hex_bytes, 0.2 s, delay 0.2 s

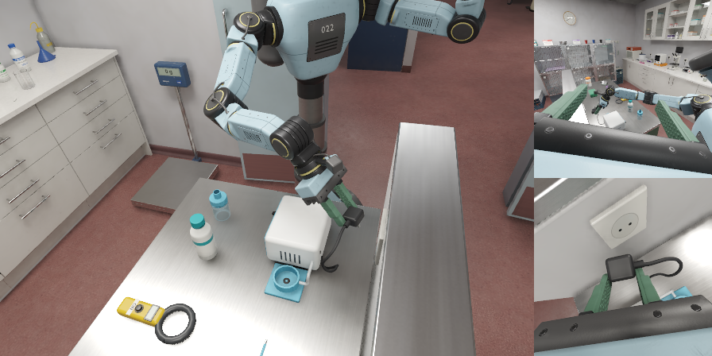R 123 561 518, 52 79 -33, -61 8 -78, 39. L 346 133 999, -76 7 -65, -62 25 75, 110. Camera 763, -6 65 76, 100 9 0

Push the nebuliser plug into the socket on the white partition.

8007D980882C992A9EBB4800800800800800800000
